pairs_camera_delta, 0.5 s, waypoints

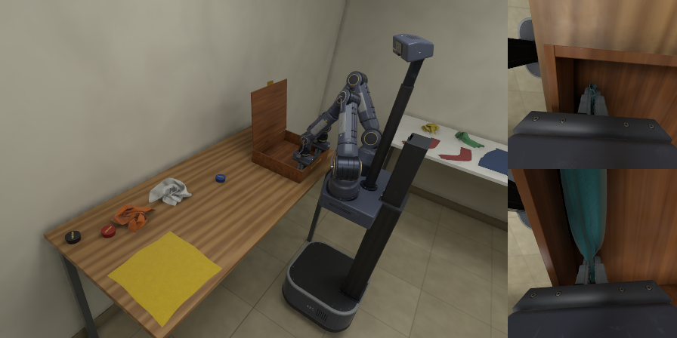R 408 -78 1985, -11 83 55, -81 -39 43, 8. L 271 15 1813, -11 83 55, -81 -39 43, 5. Base. Camera 1006, 11 -83 -55

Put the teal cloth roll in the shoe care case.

R: position x=+0 y=+1 z=+0 grip=+17 | L: position x=+0 y=+1 z=+0 rotation rx=-0.1 ry=+0.0 rz=-0.1 grip=+22 | base forward=+0 left=+0 turn_left=+0.0
